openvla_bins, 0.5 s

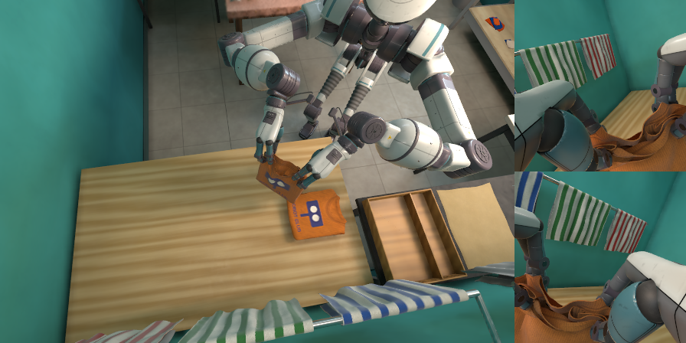R 42 -46 795, 1 74 67, -51 58 -63, 4, tips 19 41 154, 30 65 155, 5 66 155. L 140 19 775, -47 44 77, 50 -58 64, 3, tips 23 -41 154, 31 -65 155, 6 -66 155. Base. Camera 1814, 3 -33 -94

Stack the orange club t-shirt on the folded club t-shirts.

147 146 126 128 142 160 0 128 128 128 128 128 128 128 128 128 134 155 123 130 143 160 0 128 128 128 128 128 128 128 128 128 128 128 128
